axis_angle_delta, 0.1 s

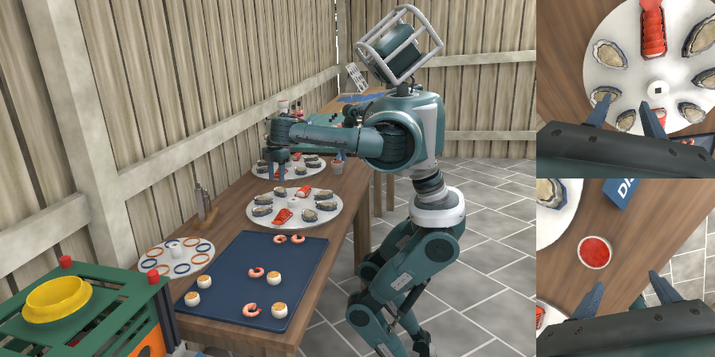R 276 -377 869, 1 2 -100, -70 -71 -2, 78. L 501 2 898, 3 6 -100, -90 43 0, 49. Base. Camera -68 1366 1446, 38 -86 -35, -92 -37 -10

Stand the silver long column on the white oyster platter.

right position: 0.0 0.0 0.0
left position: 2.8 3.6 1.6; rotation: 0.15 -0.09 -0.98 9.1
base: 0.0 0.0 0.0
